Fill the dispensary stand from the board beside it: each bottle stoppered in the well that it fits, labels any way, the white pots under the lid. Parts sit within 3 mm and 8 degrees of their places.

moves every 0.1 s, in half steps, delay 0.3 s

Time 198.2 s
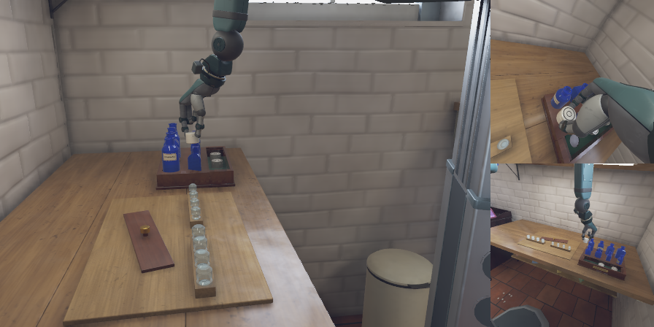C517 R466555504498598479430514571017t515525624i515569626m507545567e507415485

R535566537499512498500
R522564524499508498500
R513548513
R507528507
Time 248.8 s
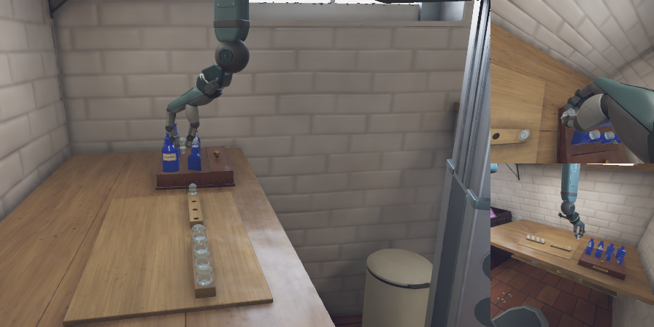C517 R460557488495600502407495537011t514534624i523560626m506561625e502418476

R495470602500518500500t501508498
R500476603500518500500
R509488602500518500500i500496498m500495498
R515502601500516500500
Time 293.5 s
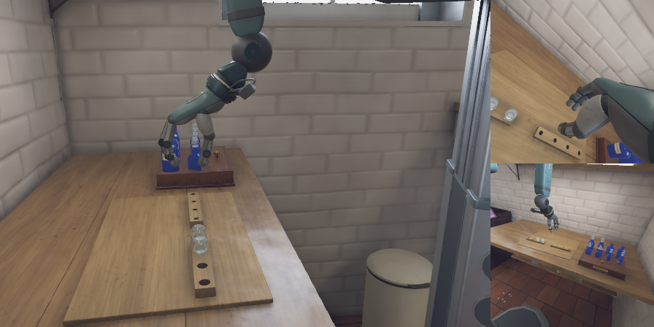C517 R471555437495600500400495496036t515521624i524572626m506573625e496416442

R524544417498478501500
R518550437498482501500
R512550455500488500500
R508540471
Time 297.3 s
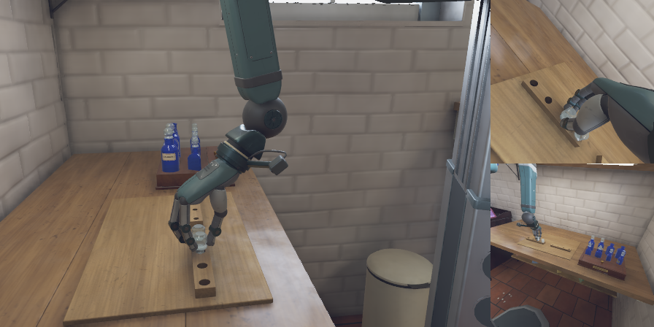C517 R479581404495600499406495466016t515530625i524560626m506561625e499442416

R466438575500520500500t502512496i499492497
R460450588500524500500t502514496i499491497m500494498
R459460598500526500500t502512496i499492497
R459464601500526500500t502512497i498493498
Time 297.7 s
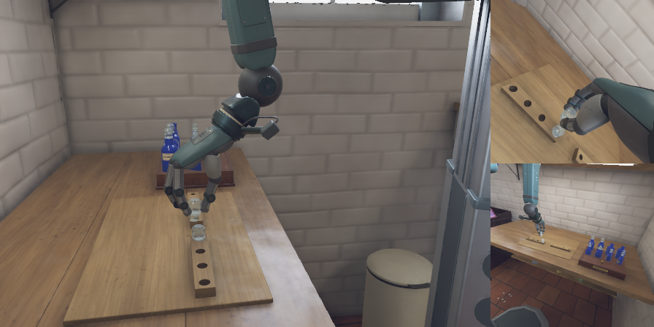C517 R477569411495600499404495472016t515530625i524560626m506561625e497428422

R460466602500526500500m499495498
R459466605500526500500t502514496
R460468607502524499500t502515496i498492497m500494498
R463470607502524499500t502513496m500495498
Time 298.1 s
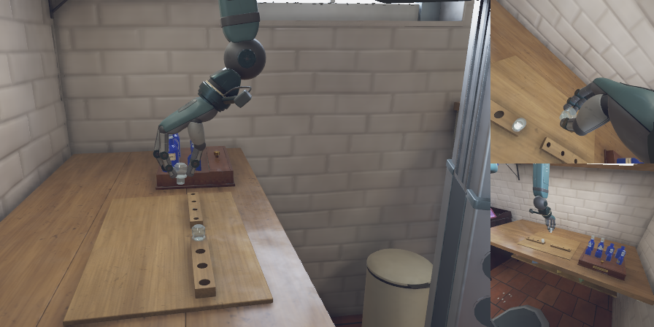C517 R467557432495600499400495492015t515529624i524559626m507561625e496418438

R463470607501524502500t502515496i499491497m500494498
R465472608501522502500t501513496i499492497m500495498
R467472607500522500500t501511497i499493498m500496498
R471476609500520500500t501512497m500495498
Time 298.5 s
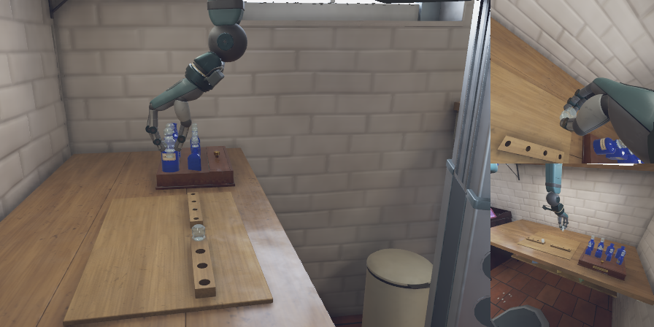C517 R458550454495600500401495511015t515530624i524559626m506561625e498411453

R472478611502520499500
R475480612500520500500m500496498
R478484612501520502500t502513496m500495498
R483488614501518502500t502515496i498492497m499494498
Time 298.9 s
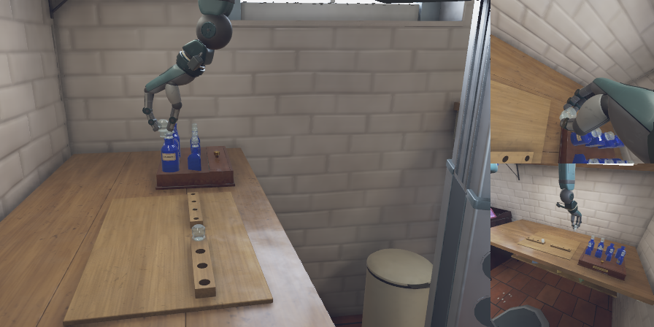C517 R451545476495600501404495527016t515529624i524559626m506561625e502408466

R488490613500518500500t502513496m499495498
R490494617500518500500t502515496m499494498
R493498615500518500500t502516495i498491497m500493497
R496504613500516500500
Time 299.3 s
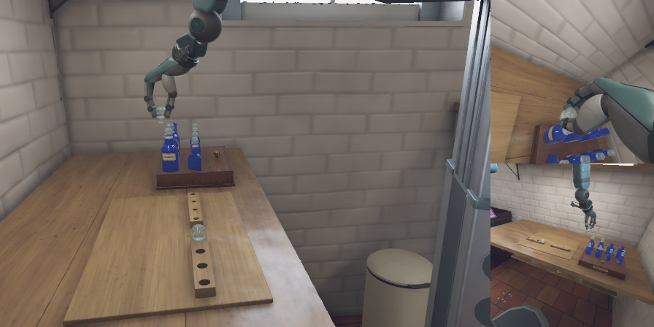C517 R446542497495600502408495540015t515530624i525559626m507561625e506408478

R497514605501514502500
R498526595501514502500
R498538574501510502500
R499542552500506500500
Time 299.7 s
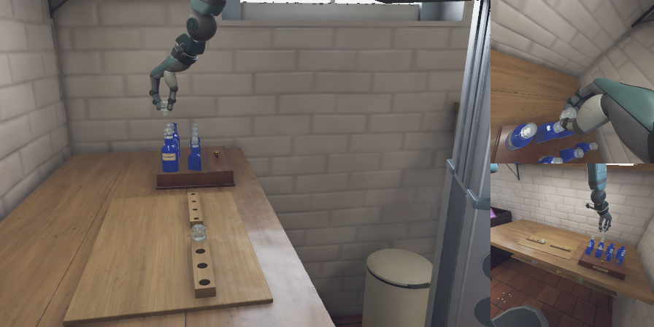C517 R444541524496600502415496553015t515530624i524559626m506560625e509413488

R500536531
R499524514501502502500
R501512506t502513496i498492497m500495498
Rt502511498i499493498m500496499
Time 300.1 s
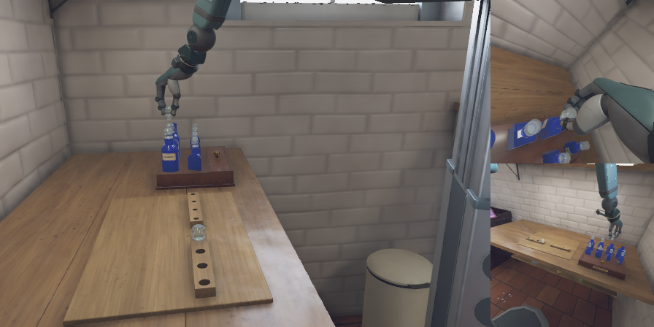C517 R443548541497600502420496560015t515530624i524559626m506560625e511425495

Rt502511497
hold
Rt501513497i498492498m500495498
R501502502t501514496i498491497m500494497
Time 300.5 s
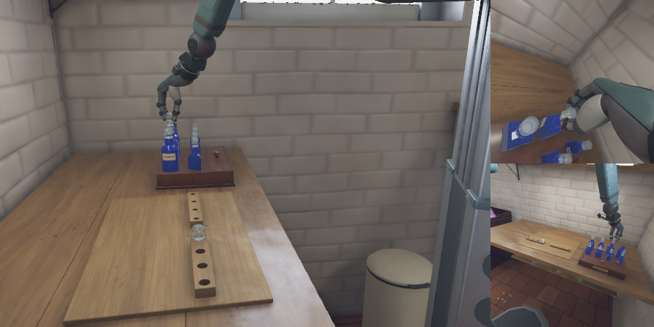C517 R443552543496600503421495560015t516530624i524559626m506561625e511429496

R500504504
R500506504
R502506503500500500500t502514496
R503510501
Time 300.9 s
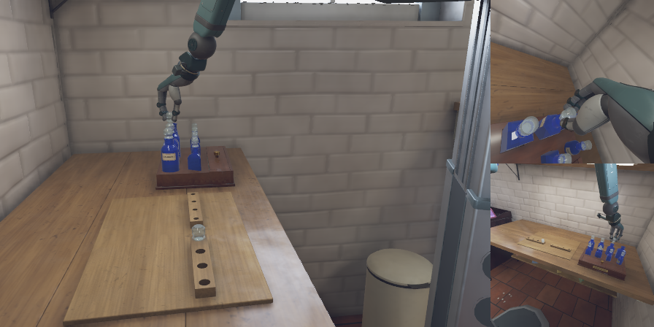C517 R443552543496600503421495560015t515530624i525559626m506561625e511429496

R502512499
R500514500
R500516500t502515495
R502516499t502517494i497491497m499494498
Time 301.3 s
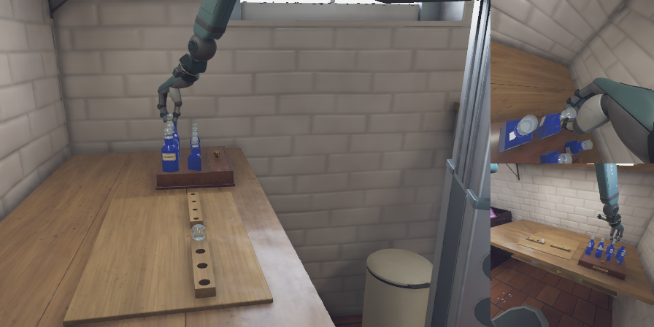C517 R443553544496600503421495561015t515530624i525559626m507561625e512431496

Rt503520494
Ri497490496m500494498
R503514501t503520494
hold
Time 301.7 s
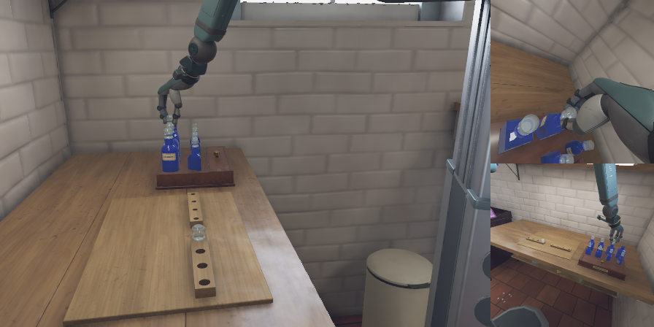C517 R443554544495600504421494561014t515530624i525558625m506560624e511432496

R503506501
R503498501
R501490502
R500484500
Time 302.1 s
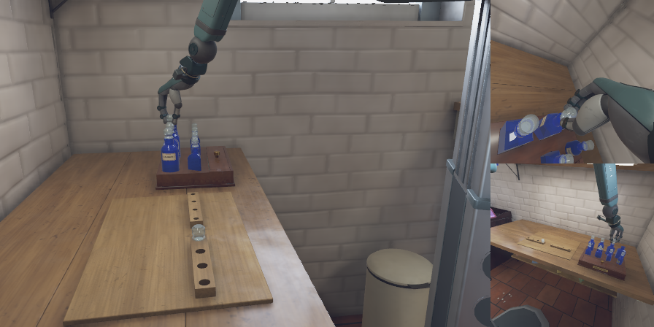C517 R443554544495600504421494561014t516530624i524558625m506559624e511432496

R501488497t501513496i499492497m500496498
R501496497
hold
hold
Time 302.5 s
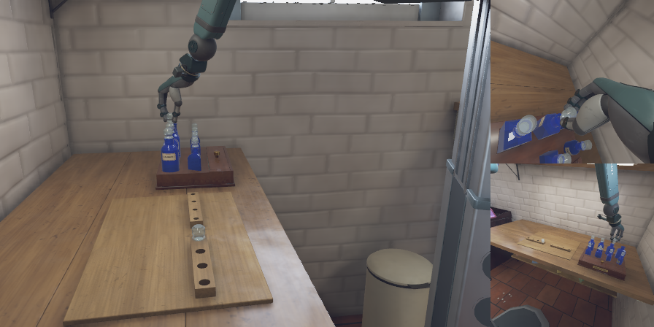C517 R443552544496600503421495561014t516531624i524559625m506560625e512430496

R500502500
R502504499497502499500
R502506499
R502508499497502499500
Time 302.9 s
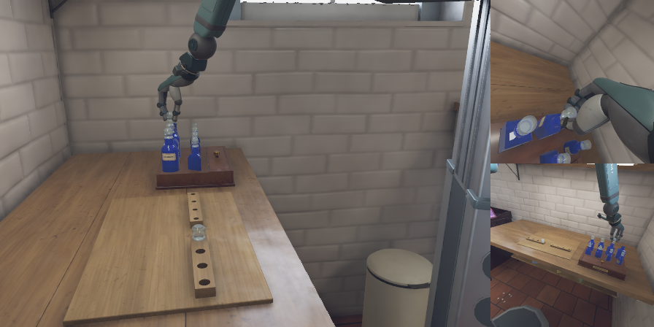C517 R443552544496600503421495561014t516531624i525559625m507561624e512429496

R502510499
R500512500
R500514500
R500514500
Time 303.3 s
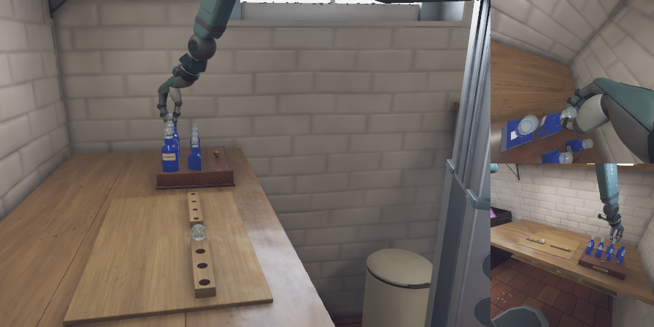C517 R444553543496600501421496562014t516531624i525559625m507561624e512430496

Rt501515495i498491497m499494498
Rt501517495i497490497
Rt502519494i497489497m499493498
hold
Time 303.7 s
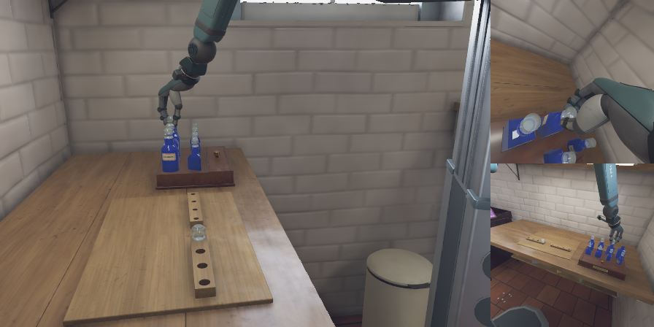C517 R443555543496600501421496562014t516531624i525559625m507560624e511433496

R502508499t503523492i498486495m500491497
R503518501t505535484i496480491m500485493
R503528501t505539481i496478490m500483492
R504532500
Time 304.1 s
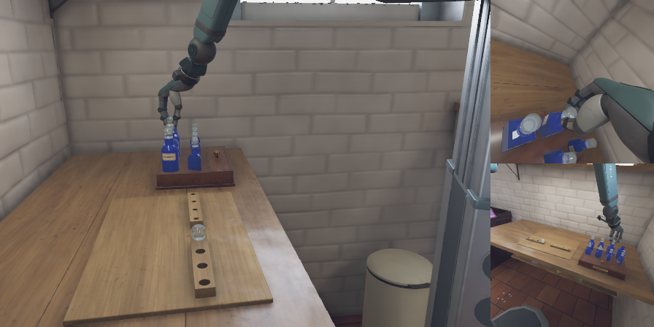C517 R443556543496600501421496562014t515531624i524559626m506560625e511433496

R503532498
R506534499t504540480m498483491
hold
R506534499496502498500
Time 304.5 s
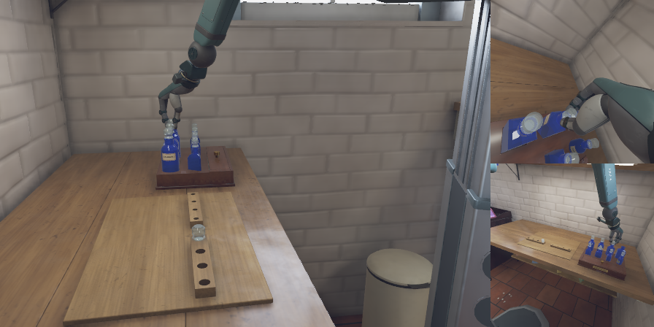C517 R443558544496600502421495562014t516530624i517559625m507559624e511435497

hold
R508532502
Rt503530487i504483493m504488494
R508524502t501511497i502494498m502496498
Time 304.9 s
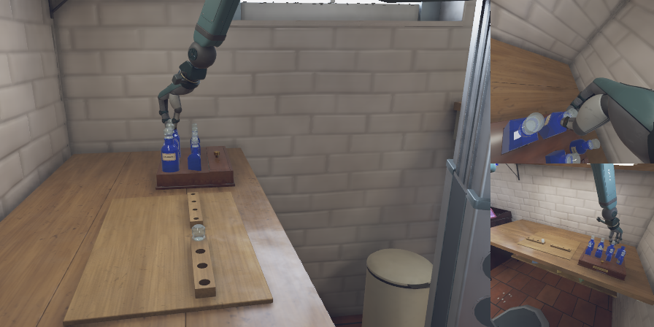C517 R443558543495600502422495562013t515531624i516559625m501558623e511436496

R507516500t499499500i499501500m499501500
R504510500t498497500i496503500m497503500
R503502498t499495500i497504500m498505500
Rt499492500i501510500m500512501
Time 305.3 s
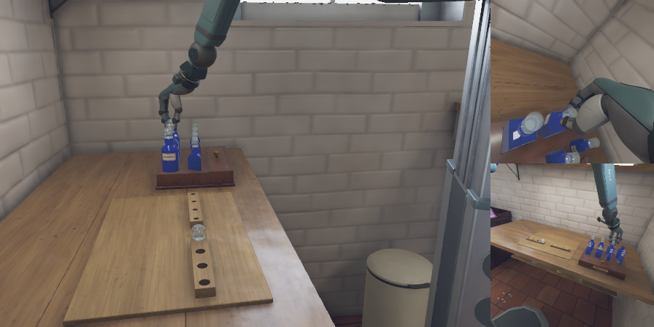C517 R443558544496600501422496562014t517530624i519560625m503558623e511436497

Rt499492500i505511500m503511502
Rt499496501i505508500m504507502
R500498500i505502500m504502501
Rt500501500i504499500m503500500
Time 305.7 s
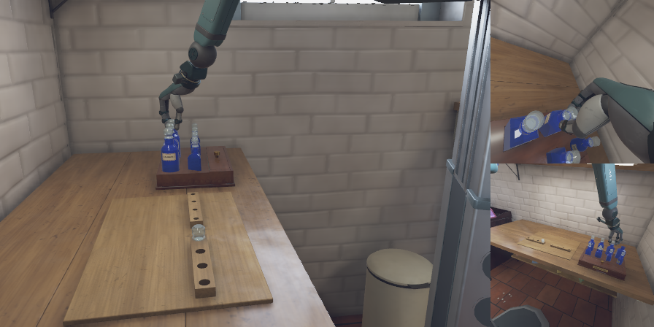C517 R444558543496600501422497562029t515524624i516568626m501567624e511435497

Rm502500500
Ri501500500m501501500
R502490499
R501476497
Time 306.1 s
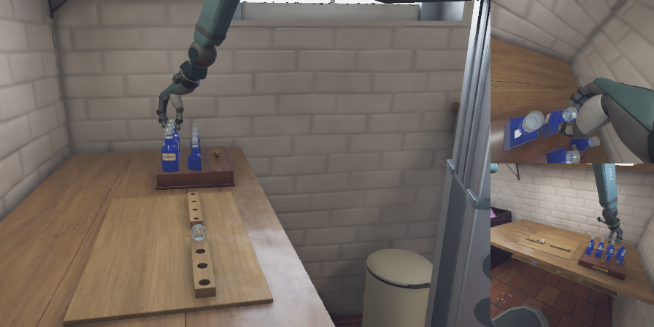C517 R444558543496600501422497562036t515521625i522572626m505571625e511435497

R502456492500498500500
R506442480
R511436460500494500500
R515442441500492500500
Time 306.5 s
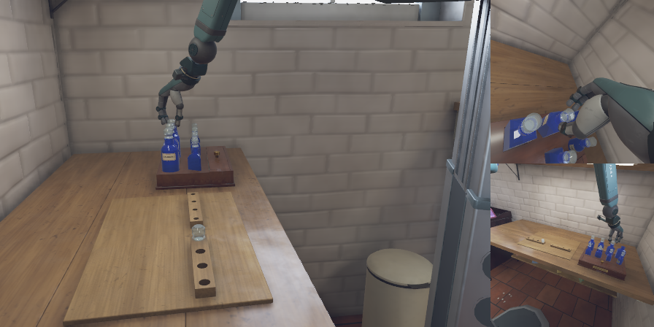C517 R444554543496600501422497562036t515522624i523572626m506572625e511432496

R520462422500490500500
R523484408500488500500
R525504400499486498500
R527516394499486498500
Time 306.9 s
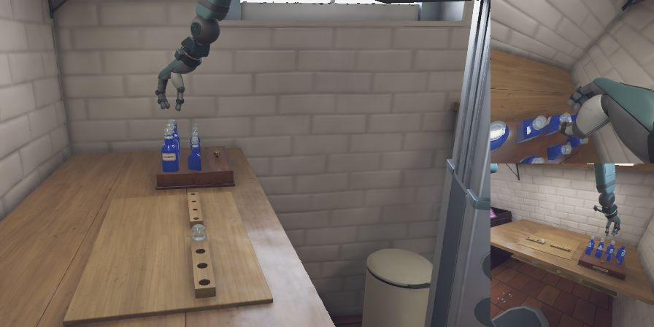C517 R446542535496600501420496559036t515522624i523572626m506572625e512416493

R527522392500484500500
R526524390500482500500
R526524390500482500500
R525524391500482500500
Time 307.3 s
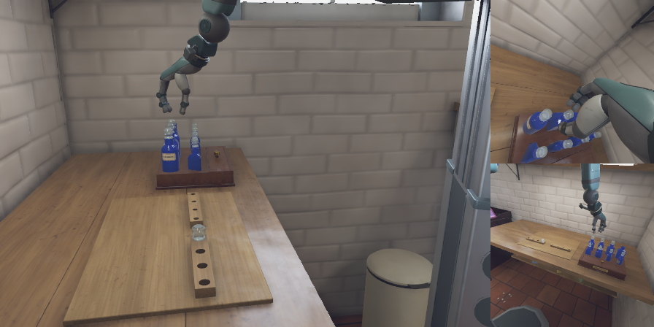C517 R453542511496600501414496550036t515522624i523572626m506572625e509409485

R526524390499480498500
R527524392499478498500
R527524392500478500500
R526522390500476500500
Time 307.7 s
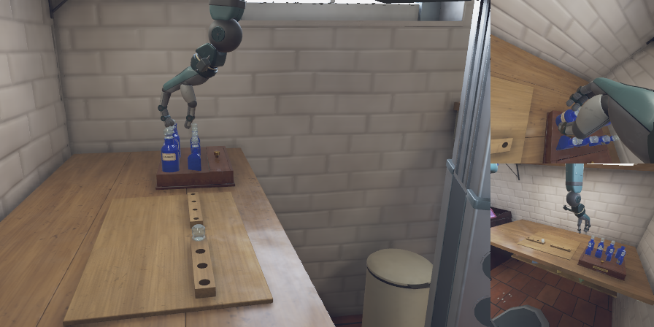C517 R459547488495600501407495537036t515522624i523572626m506572625e504409476

R528522389500476500500
R529524391500476500500
R526524390500474500500
R526524390500472500500
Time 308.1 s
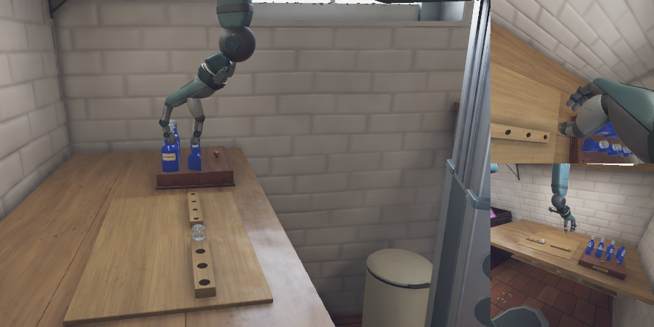C517 R465552465496600501402496521036t515522624i523572626m506572625e499412464

R528524389500472500500
R528528393498472501500
R525536400498474501500
R523546411500476500500
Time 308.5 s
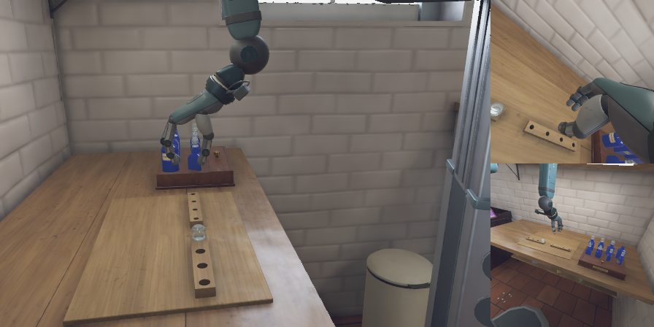C517 R471558442495600501400495501036t515522624i523572626m506572625e496418448

R517550433500482500500
R513550452498488501500
R509540469498492501500
R505526485
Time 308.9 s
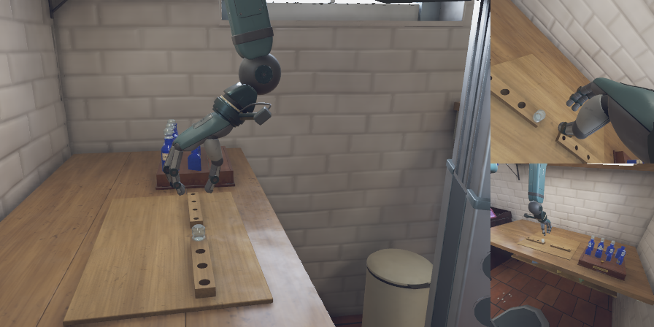C517 R476566423495600500402495482036t515522624i523572626m506572625e495426431

R501512494
hold
hold
R502520496
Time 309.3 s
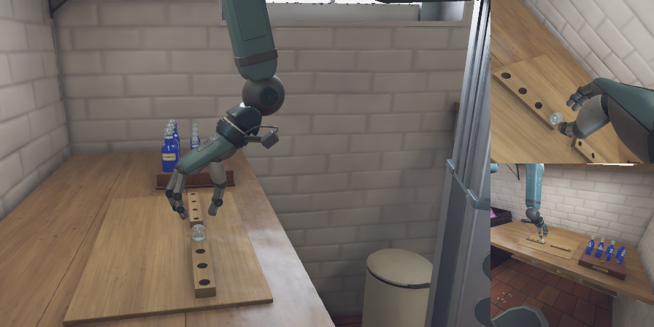C517 R477574417495600499403495477036t515522624i523572626m506572625e496435426

R502540492500498500500
R500544493
R500538496
R501524497
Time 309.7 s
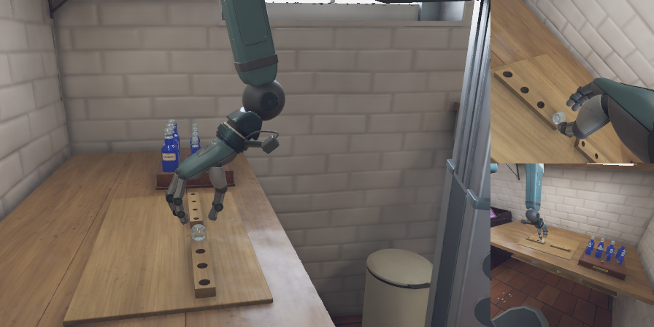C517 R478577417495600499403495477036t515522624i523572626m506572625e496437425

hold
hold
hold
Rt500504500i500494500m500495500
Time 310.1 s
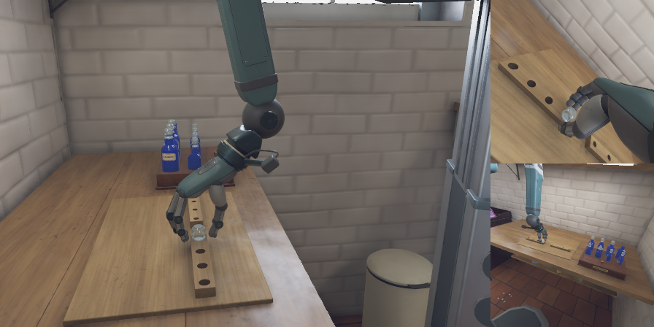C517 R478583416495600499403495476036t515522624i523572626m506572625e497445424

hold
Rt500504500i500494500m500495500
Rt500504500i500494500m500495500
Ri500494500m500495500
Rt500503500i500494500m500495500
Rt500504500i500494499m500495500
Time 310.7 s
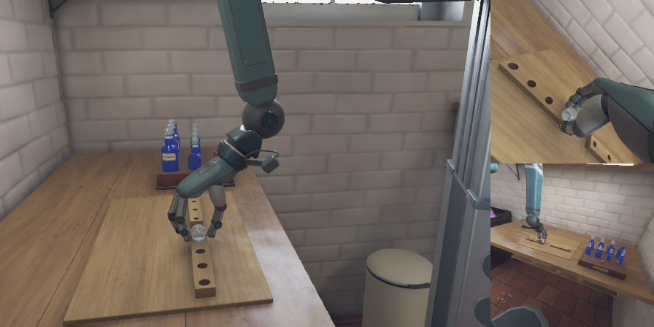C517 R478583416495600499403495476027t515525624i523567626m506567625e497445424

Rt500499500i500499499m500495500
Rt500503499i500497499m500499499
Rt501509498i499495499m500498498
Rt501515496i499493498m500496497
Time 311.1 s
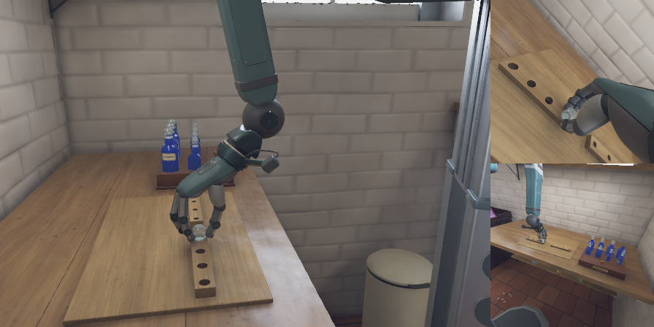C517 R478583416495600499403495476019t515528624i524561626m506562625e497445424

Rt501511497i499494498m500496498
Rt501511497i499493498m500495498
hold
hold
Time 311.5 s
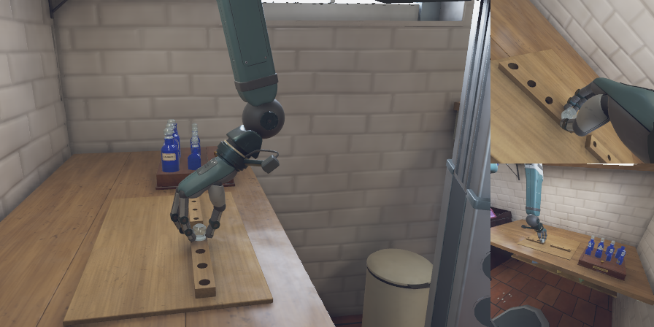C517 R478583416495600499403495476016t515529624i524560626m506561625e497445424

R501490502t501511497
R499476503t501512497
R496454509500502500500
R493436516500504500500i499493498m500494498
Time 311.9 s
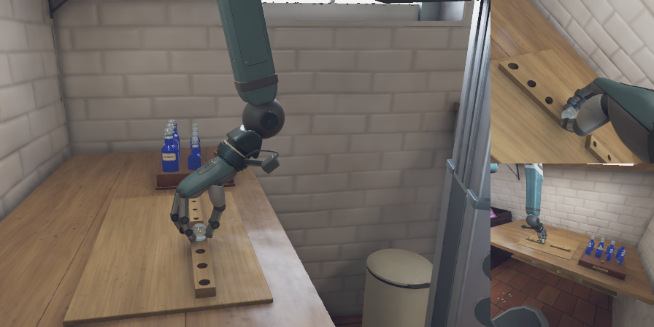C517 R478583416495600499403495476016t515530624i524559626m506561625e497445424

R488424531500508500500t502512497
R482422547500514500500t502513496i498492497
R473430563499518498500t502515496m499493498
R467444579501522497500
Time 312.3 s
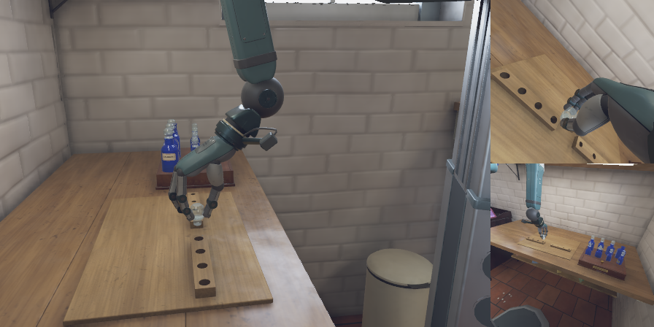C517 R477572418495600499403494478015t515530624i524559626m507561625e496436426

R464456590502524499500
R461464597501524502500m500494497
R461470601500524500500
R462474603500524500500
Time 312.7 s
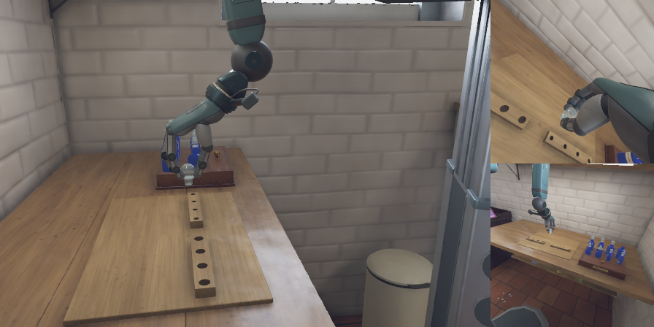C517 R470558433495600499400495493015t515530624i524559625m506560625e496420436

R462476603500524500500
R462474606500522500500
R464476606500522500500
R466478605500520500500
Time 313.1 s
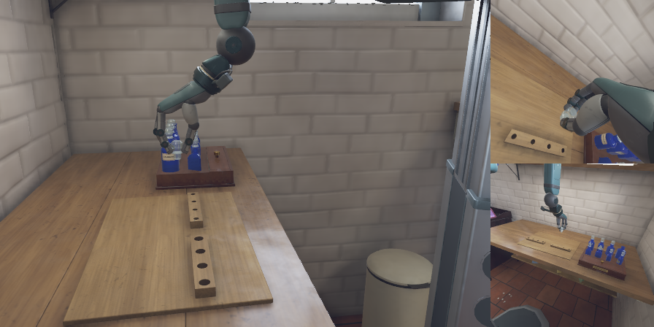C517 R462552454495600500401495511015t515530624i524559625m506560625e497413452

R467478607501520502500
R470478608501520502500
R472480607500518500500
R473482608502518499500
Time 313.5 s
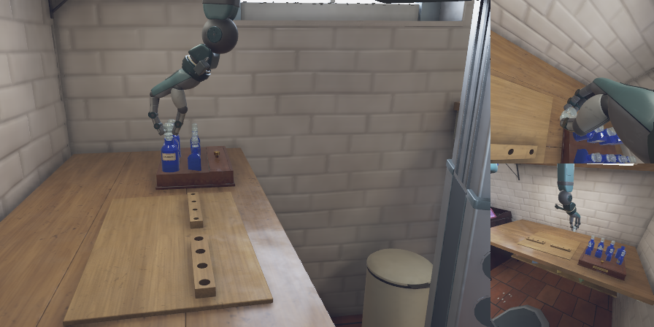C517 R455547473496600501403495526015t515530624i524559625m506560625e501409465

R475484609500518500500
R479486607500516500500
R483488609501516502500
R485492610501516502500
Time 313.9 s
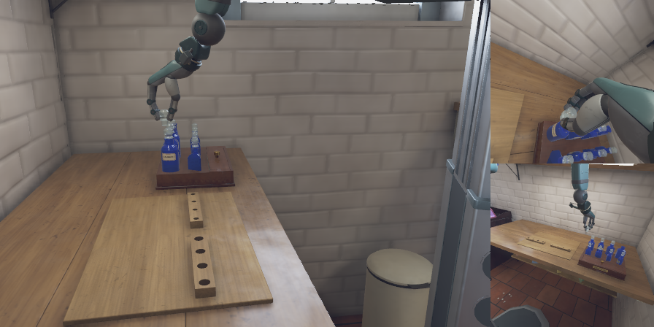C517 R448543499496600502409495541015t515530624i524559625m506560625e505409476

R488494611500516500500
R491496611500516500500
R494500612501514502500
R494506609503514501500
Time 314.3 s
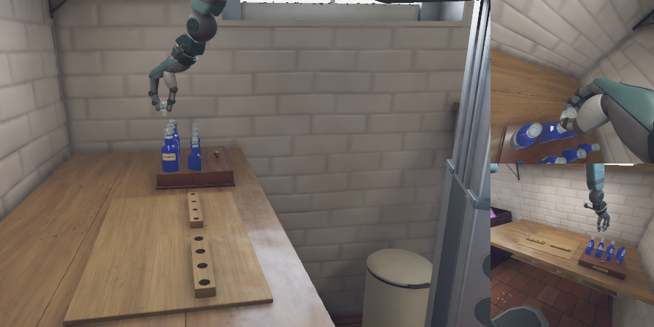C517 R444541519496600502414495551015t515530624i524559625m506560625e508412486

R496516601500512500500
R497526591500512500500
R497536572501508502500
R498542550501506502500
